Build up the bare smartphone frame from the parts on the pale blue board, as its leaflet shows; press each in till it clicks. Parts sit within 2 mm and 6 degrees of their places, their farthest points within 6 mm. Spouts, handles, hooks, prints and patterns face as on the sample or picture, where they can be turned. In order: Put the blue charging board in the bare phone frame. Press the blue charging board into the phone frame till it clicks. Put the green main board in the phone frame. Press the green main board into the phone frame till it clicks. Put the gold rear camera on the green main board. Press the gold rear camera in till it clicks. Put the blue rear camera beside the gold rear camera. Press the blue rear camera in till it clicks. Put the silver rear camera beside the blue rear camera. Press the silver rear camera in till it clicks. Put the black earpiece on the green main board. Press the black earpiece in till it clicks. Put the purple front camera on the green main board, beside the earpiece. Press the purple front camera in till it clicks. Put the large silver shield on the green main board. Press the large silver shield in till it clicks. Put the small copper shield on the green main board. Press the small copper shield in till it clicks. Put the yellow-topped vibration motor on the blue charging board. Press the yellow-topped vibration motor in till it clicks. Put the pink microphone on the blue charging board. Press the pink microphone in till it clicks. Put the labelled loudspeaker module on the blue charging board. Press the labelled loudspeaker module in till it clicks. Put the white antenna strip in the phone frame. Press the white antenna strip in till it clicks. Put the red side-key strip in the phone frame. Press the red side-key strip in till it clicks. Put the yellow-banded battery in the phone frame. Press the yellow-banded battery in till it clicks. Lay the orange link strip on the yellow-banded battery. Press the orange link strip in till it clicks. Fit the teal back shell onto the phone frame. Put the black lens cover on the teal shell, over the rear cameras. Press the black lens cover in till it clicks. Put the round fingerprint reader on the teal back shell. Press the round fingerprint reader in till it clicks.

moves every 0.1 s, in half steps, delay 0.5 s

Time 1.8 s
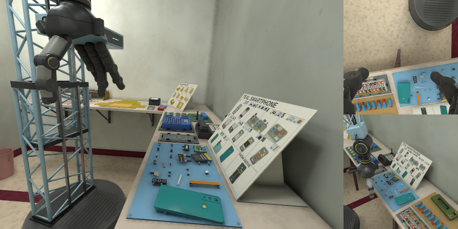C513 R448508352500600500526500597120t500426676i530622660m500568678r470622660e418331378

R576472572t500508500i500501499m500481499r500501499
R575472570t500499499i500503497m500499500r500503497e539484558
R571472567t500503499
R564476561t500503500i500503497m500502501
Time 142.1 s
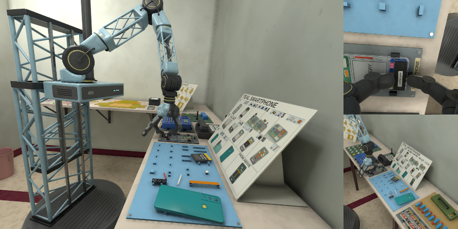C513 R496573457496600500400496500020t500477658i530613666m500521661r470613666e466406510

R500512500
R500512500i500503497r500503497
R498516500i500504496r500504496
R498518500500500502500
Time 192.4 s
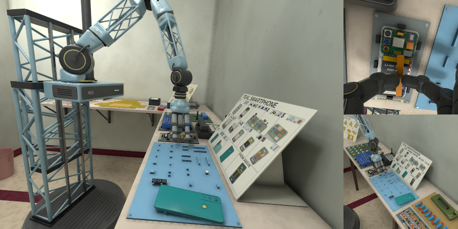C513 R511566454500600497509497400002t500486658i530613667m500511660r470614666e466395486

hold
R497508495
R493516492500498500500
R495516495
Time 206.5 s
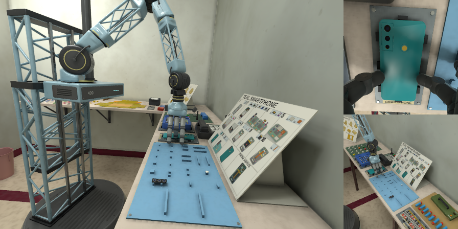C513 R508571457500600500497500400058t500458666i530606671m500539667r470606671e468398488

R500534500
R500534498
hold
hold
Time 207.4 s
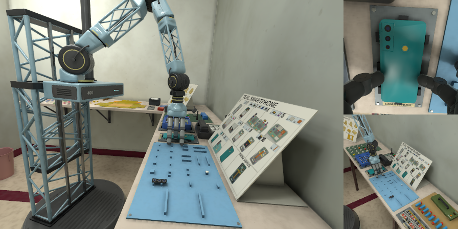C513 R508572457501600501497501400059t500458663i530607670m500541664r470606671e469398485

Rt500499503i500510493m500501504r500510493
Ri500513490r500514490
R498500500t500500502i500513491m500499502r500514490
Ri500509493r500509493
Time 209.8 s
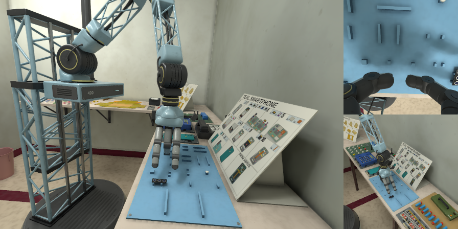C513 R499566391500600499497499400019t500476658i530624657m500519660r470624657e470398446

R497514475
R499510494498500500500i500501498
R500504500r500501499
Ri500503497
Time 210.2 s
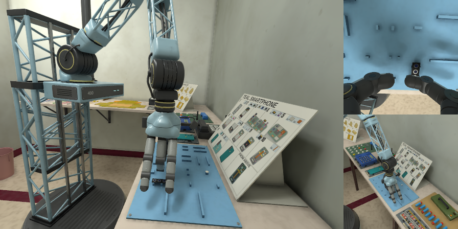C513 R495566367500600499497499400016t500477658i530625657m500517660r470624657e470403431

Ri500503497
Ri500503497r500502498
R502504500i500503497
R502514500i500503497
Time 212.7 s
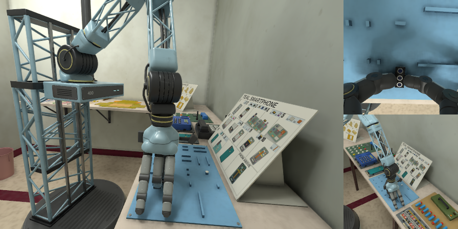C513 R494574360500600498497498400011t500480658i530621659m500515659r470619662e472409423

R500494500r500496503
R500484500
R503472513m500498499
R508462530
R518470559
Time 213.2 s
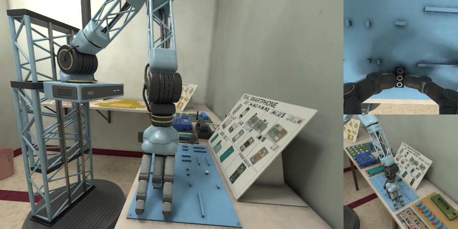C513 R494574360500600498497498400011t500481658i530616664m500515660r470620661e472409423

R526486588
R533498610
R537500621
R538500625
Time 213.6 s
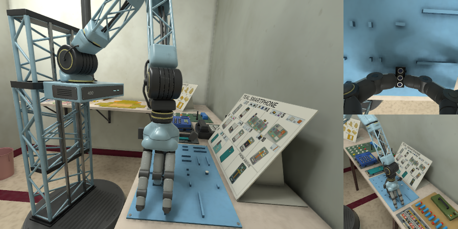C513 R495571361500600498497498400011t500481658i530615664m500515660r470616664e471407425

R538500627
R538500627e506496593
R538500625
R538502627
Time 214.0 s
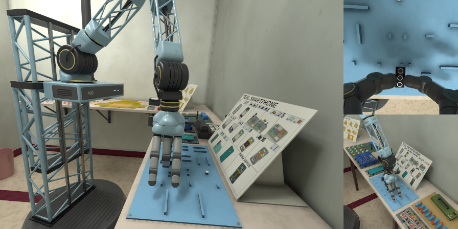C513 R499567375500600498497498400011t500481658i530615664m500515660r470615664e471402439

R538500625
R538500625
R538500627
R536500618
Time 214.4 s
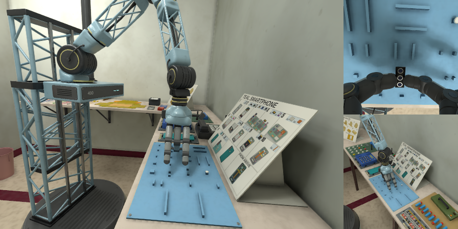C513 R509566406500600498497498400011t500481658i530615664m500515660r470615664e473400458

R532500605
R526504586e493514562
R518510565
R511514541
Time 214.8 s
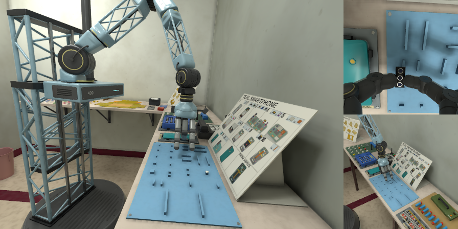C513 R517567430500600498496498400011t500481658i530615664m500515660r470615664e472400478

R506514518
R503510507
hold
hold
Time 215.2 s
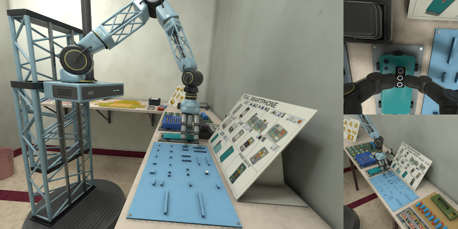C513 R524567455500600498497498400011t500481658i530615664m500515660r470615664e470402495

hold
R497506495
R495514495
R497514495
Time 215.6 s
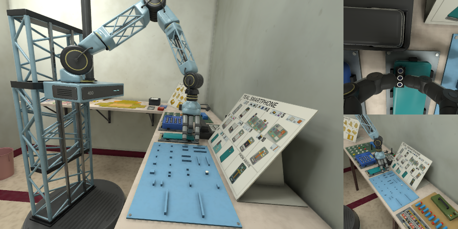C513 R527570462500600498497498400011t500481658i530615664m500515660r470615664e471405498

R498508498
hold
hold
R500500500
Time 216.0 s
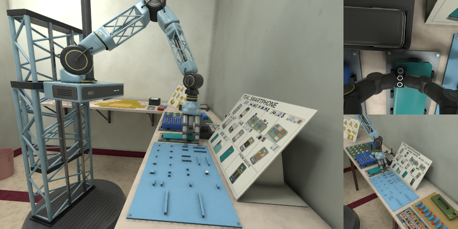C513 R527570462500600498497498400011t500481658i530615664m500515660r470615664e471405498

hold
Rt500501500
Rm500499500
Rt500499500m500501500
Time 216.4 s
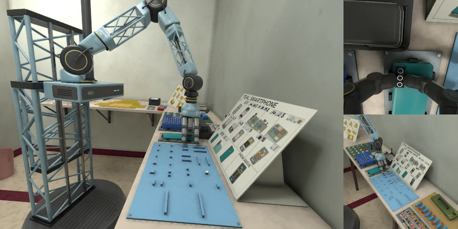C513 R526572462500600498497498400011t500481658i530615664m500515660r470615664e473406497

hold
Rt500498500m500502500
Ri500504497m500503500r500504497
Rt500499500i500507495r500506495
Ri500507495r500507494
Ri500505496r500506495
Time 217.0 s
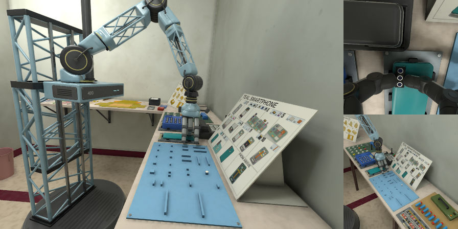C513 R526572462500600498497498400011t500481658i530615664m500515660r470615664e473406497

hold
Ri500502498
R500494500
R500490498
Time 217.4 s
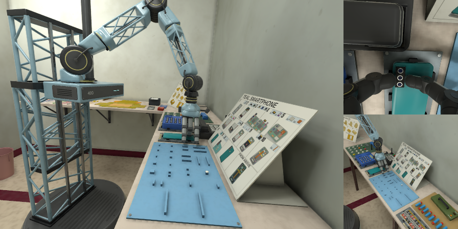C513 R526572462500600498497498400015t500479658i530621660m500518660r470619661e473406497

R499490494496500499500
R499494485492500500500
R498496479487500501500
R499498475485500501500
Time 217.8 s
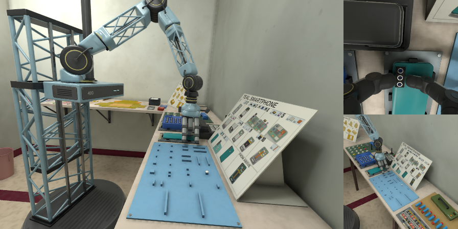C513 R526572462500600498497498400016t500479658i530624658m500518660r470624657e473406497

R500506482490500500500
R499514494
R498518498498500500500
R498518498
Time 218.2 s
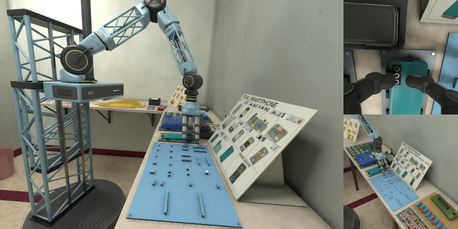C513 R526570460500600494497494400016t500479658i530625657m500518660r470624657e471406499

R498524498
R499528496
Rt500497505
Rt500496507
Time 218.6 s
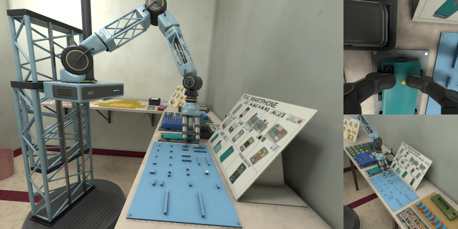C513 R526572457500599488497488401015t500480657i530625657m500518660r470624657e472408504

Rt500496508
Rt500495509
R497520493t500495507m500499500
R497508493t500500505m500498500
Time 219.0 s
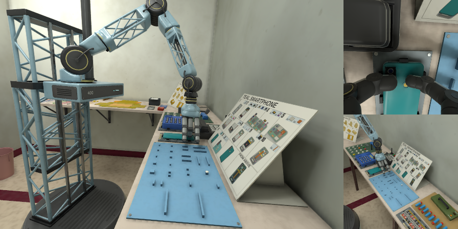C513 R526573458500599489497489401013t500482652i530625657m500518660r470624657e473409503

R498494489t500497504i500498502m500498499r500498502
R501474476t500498503i500495504r500495504
R504458456t500499501i500493506m500498500
R507464422502500500500i500494505m500498500r500496503
R511484392504500501500t500501501i500504496m500500501r500505496
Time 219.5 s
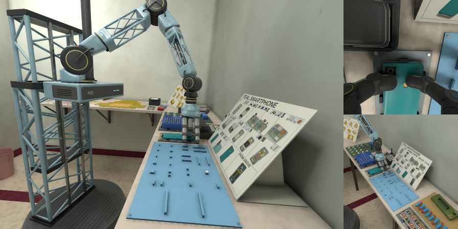C513 R526573458501599489497489401013t500482653i530625657m500518660r470624657e473409503

R514498370504500501500t500501500i500505496m500499500r500505496
R515500368504500499500t500502500i500502499r500499500e535512405
R513500368504502499500t500501500i500502498m500500501r500501499e531516404
R515500366504502499500t500502500i500501499e527518404
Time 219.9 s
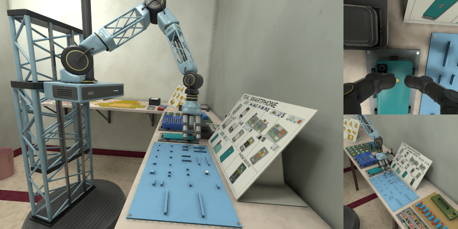C513 R526568452500599488497488401013t500480657i530621660m500516659r470620661e471406501

R513498364504500499500i500503497m500501500
R513498366i500503497
R512500378502500498500i500505496
R510502396504500499500
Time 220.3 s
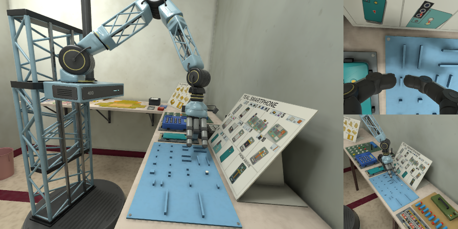C513 R528566430500600491497491400012t500480658i530623658m500515660r470624658e477406482

R508506416i500503497
R505510438
R503514466500502500500
R503512484
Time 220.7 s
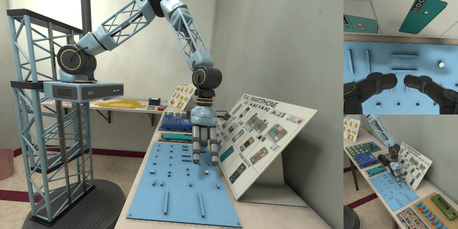C513 R531566397500600494497494400010t500482658i530621660m500516660r470625657e482411461

hold
hold
hold
R500510500
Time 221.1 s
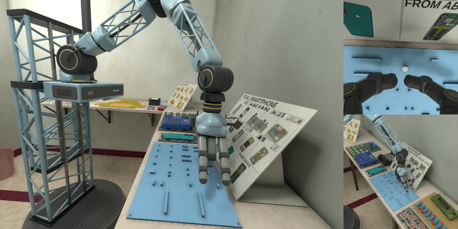C513 R533567378500600497497497400010t500482658i530625657m500516660r470625657e484416446

R502520500
R502522502
R502518502
R502512502
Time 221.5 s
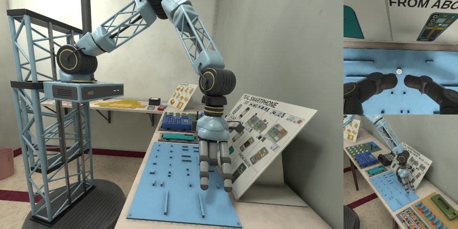C513 R534569376500600497496497400010t500482658i530625657m500516660r470625657e485418445

R502508500
R500504500
hold
hold
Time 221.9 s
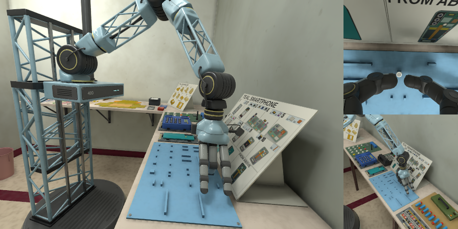C513 R534572376500600497496497400010t500482658i530625657m500516660r470625657e486420444

hold
Rt500503500m500497500
Rt500505500m500495500
hold
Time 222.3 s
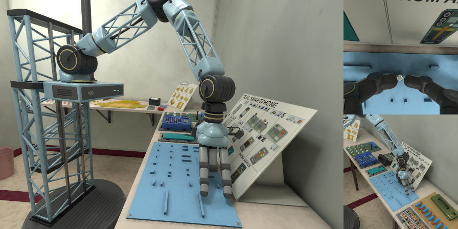C513 R534574376500600497496497400010t500482658i530625657m500516660r470625657e487421443

Rt500504500m500495500
Rt500500499i500499501m500498498r500499501
Ri500496504m500498498r500496504
Ri500494505r500495504
hold
Rr500497502
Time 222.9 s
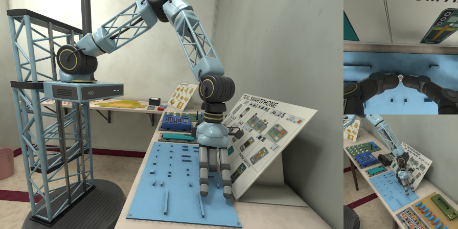C513 R534574376500600497496497400005t500485658i530625657m500513660r470625657e487421443

Ri500497502r500496503
hold
R500494500
R500486500
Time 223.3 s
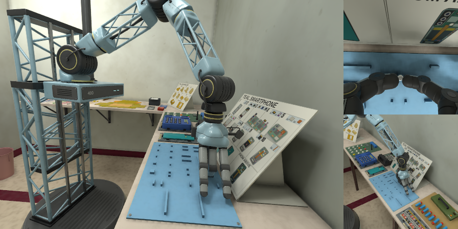C513 R534574376500600497496497400005t500484658i530622660m500513660r470622660e487421443

R498474510500496500500
R494462525500492500500
R492464554500484500500
R486482585500476500500
R482496611500468500500e477462556
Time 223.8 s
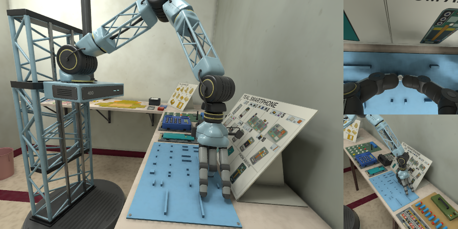C513 R534573376500600497496497400005t500484658i530616663m500512660r470616664e487421443

R479500624500464500500
R479500633500464502500
R479500633500464502500
R479500633502462500500
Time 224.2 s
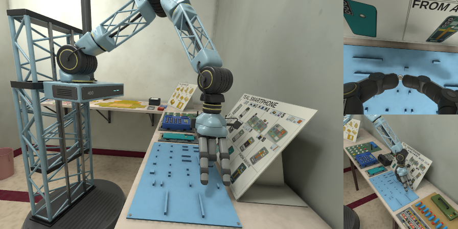C513 R533567382500600497502497400005t500484658i530616663m500512660r470616664e483414448

R478500630502462500500
R479500624502464502500
R483500617502468502500
R485504595500474500500
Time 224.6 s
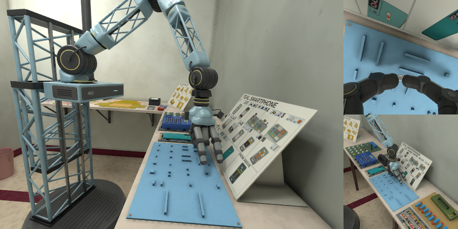C513 R529566408501600496528496404005t500484658i530616663m500512660r470616664e478405460

R489510571500480500500
R492514547502486500500
R496514526502492500500
R498508508
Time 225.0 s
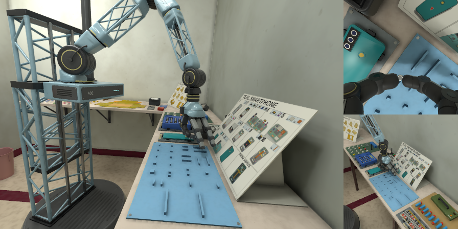C513 R525566437502600497554497416005t500484658i530616664m500512660r470616664e472399472

hold
hold
hold
R500510500
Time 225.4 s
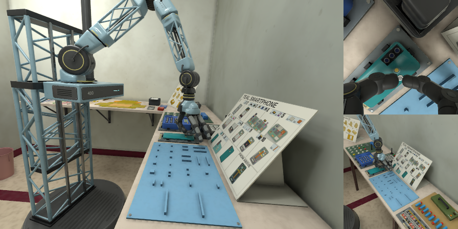C513 R523568454502600497567496426005t500484658i530616664m500512660r470616664e470398479

R498518500
R498516498
R500508500
R500504500
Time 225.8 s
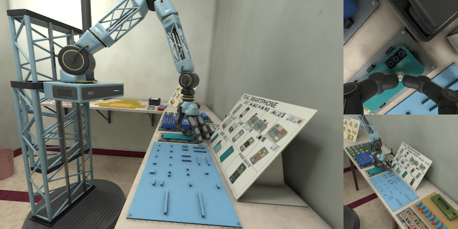C513 R522569455502600498568497427005t500484658i530616664m500512660r470616664e470398479

hold
hold
hold
Rm500499500
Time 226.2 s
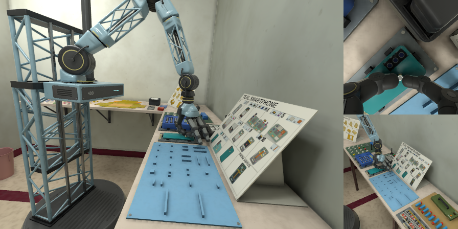C513 R522572455502600498568497427005t500484658i530616664m500512660r470616664e472400479

Rt500501500m500499500
Rt500499500m500501500
hold
Rt500498500m500502500
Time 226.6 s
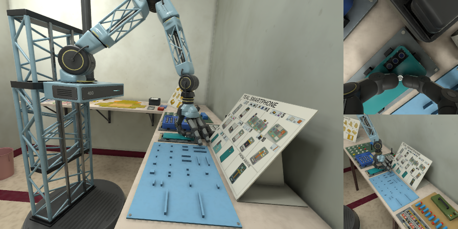C513 R522572455502600498568497427005t500484658i530616664m500512660r470616664e472400478

Ri500504497m500502500r500504497
Ri500506495r500506495
Ri500506495r500507495
R500496500i500505496m500501500r500505496
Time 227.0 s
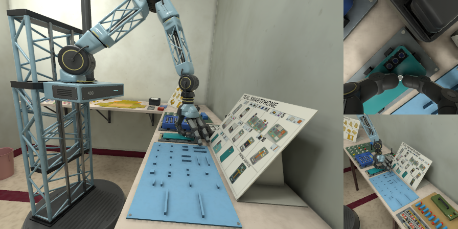C513 R522572455502600498568497427005t500484658i530616664m500513660r470616664e472400478

R500490500r500503497
R500490498498500500500
R506494493497500497500r500501499
R511498488493500494500
R514496485490500492500
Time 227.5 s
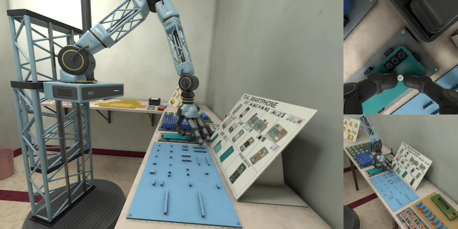C513 R522573455502600498568497427009t500483658i530621660m500515660r470621660e472400478

R511500486492500492500
R506506493
R500510498
R500510502
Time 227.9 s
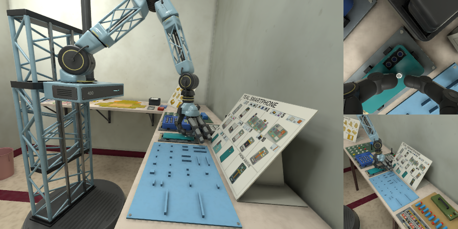C513 R523571454503600496568495427010t500483657i530624657m500515660r470624657e471399479

R500512502
R502514500
R502512498t500498503
R502512498
